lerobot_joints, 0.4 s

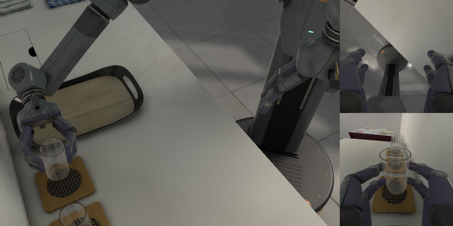R joints 29 85 -67 59 10 68 144, 614 -639 107, 69 65 -31, 71 -70 10, 52, tips 22 -36 175, 22 35 175, -22 36 175, -22 -37 175. L joints 109 25 -88 100 -71 97 -14, 448 -66 313, 0 0 -100, 0 -100 0, 151, tips 22 88 176, 22 -88 176, -22 -88 176, -22 88 176. Torso joints 559. Camera 992 -209 828, -64 -19 -74, -29 96 0
{"right_j1.pos": 29.0, "right_j2.pos": 85.3, "right_j3.pos": -66.7, "right_j4.pos": 59.3, "right_j5.pos": 9.6, "right_j6.pos": 68.2, "right_j7.pos": 143.5, "right_grip.pos": 35, "right_thumb_x.pos": 22.2, "right_thumb_y.pos": -36.1, "right_thumb_z.pos": 175.0, "right_index_x.pos": 22.1, "right_index_y.pos": 35.3, "right_index_z.pos": 175.1, "right_middle_x.pos": -22.1, "right_middle_y.pos": 36.0, "right_middle_z.pos": 175.2, "right_ring_x.pos": -22.1, "right_ring_y.pos": -36.8, "right_ring_z.pos": 175.1, "left_j1.pos": 108.6, "left_j2.pos": 24.6, "left_j3.pos": -87.7, "left_j4.pos": 99.5, "left_j5.pos": -71.5, "left_j6.pos": 96.9, "left_j7.pos": -13.6, "left_grip.pos": 100, "left_thumb_x.pos": 22.1, "left_thumb_y.pos": 87.6, "left_thumb_z.pos": 175.9, "left_index_x.pos": 22.1, "left_index_y.pos": -87.6, "left_index_z.pos": 175.9, "left_middle_x.pos": -22.1, "left_middle_y.pos": -87.6, "left_middle_z.pos": 175.9, "left_ring_x.pos": -22.1, "left_ring_y.pos": 87.7, "left_ring_z.pos": 175.9, "t1.pos": 559.1}

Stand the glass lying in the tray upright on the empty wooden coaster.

{"right_j1.pos": 26.3, "right_j2.pos": 84.3, "right_j3.pos": -67.5, "right_j4.pos": 61.2, "right_j5.pos": 17.5, "right_j6.pos": 65.9, "right_j7.pos": 144.0, "right_grip.pos": 25, "right_thumb_x.pos": 22.1, "right_thumb_y.pos": -8.3, "right_thumb_z.pos": 165.5, "right_index_x.pos": 22.1, "right_index_y.pos": -5.1, "right_index_z.pos": 158.6, "right_middle_x.pos": -22.1, "right_middle_y.pos": -5.7, "right_middle_z.pos": 158.6, "right_ring_x.pos": -22.1, "right_ring_y.pos": 4.5, "right_ring_z.pos": 159.5, "left_j1.pos": 108.7, "left_j2.pos": 24.7, "left_j3.pos": -87.7, "left_j4.pos": 99.6, "left_j5.pos": -71.5, "left_j6.pos": 96.9, "left_j7.pos": -13.5, "left_grip.pos": 100, "left_thumb_x.pos": 22.1, "left_thumb_y.pos": 87.6, "left_thumb_z.pos": 175.9, "left_index_x.pos": 22.1, "left_index_y.pos": -87.6, "left_index_z.pos": 175.9, "left_middle_x.pos": -22.1, "left_middle_y.pos": -87.6, "left_middle_z.pos": 175.9, "left_ring_x.pos": -22.1, "left_ring_y.pos": 87.7, "left_ring_z.pos": 175.9, "t1.pos": 559.2}
